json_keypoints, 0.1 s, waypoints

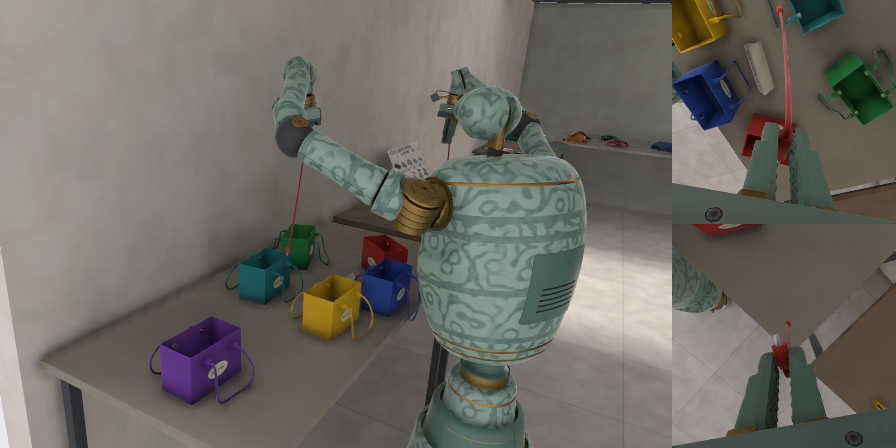R 570 -328 432, 1 16 -99, 100 -9 -1, 11. L 518 264 433, -2 -15 -99, 100 -9 0, 11. Base. Camera -731 976 688, 79 -52 -31, -53 -84 6
{"right": {"points": [569.5, -347.2, 551.0, 554.9, -327.1, 432.6, 585.4, -329.7, 432.3]}, "left": {"points": [519.7, 282.5, 551.2, 532.8, 262.5, 432.6, 502.3, 265.4, 432.8]}, "base": [0.0, 0.0, 0.000]}

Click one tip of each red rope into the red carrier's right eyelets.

{"right": {"points": [568.1, -346.5, 552.0, 558.8, -327.0, 433.5, 578.8, -328.7, 433.4]}, "left": {"points": [518.4, 283.5, 551.3, 526.5, 263.8, 432.7, 506.2, 265.7, 432.8]}, "base": [1.9, -1.1, -0.006]}
